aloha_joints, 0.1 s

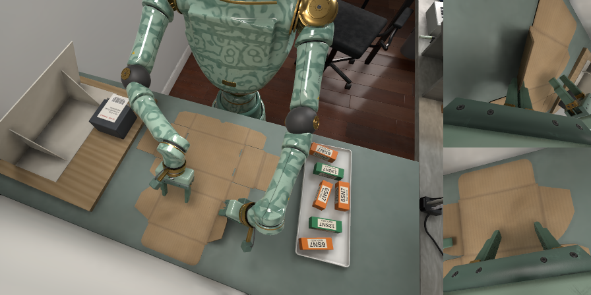R joints 73 7 -72 66 68 -91 82, 639 -28 42, 45 2 -90, 4 -100 -1, 70. L joints 67 12 -31 36 101 -101 37, 642 142 28, 3 -61 -79, -1 -79 61, 2. Torso joints 322. Base. Camera 765 210 820, -40 -17 -90, -33 94 -4
[1.177, 0.205, -0.543, 0.621, 1.761, -1.760, 0.638, 0.02, 1.277, 0.123, -1.261, 1.152, 1.182, -1.586, 1.424, 0.64, 0.322, 0.000, 0.000, 0.000]

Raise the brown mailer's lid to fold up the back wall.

[1.180, 0.202, -0.541, 0.606, 1.759, -1.757, 0.628, 0.03, 1.210, 0.283, -1.280, 1.520, 1.179, -1.686, 1.548, 0.64, 0.323, 0.000, 0.000, 0.000]
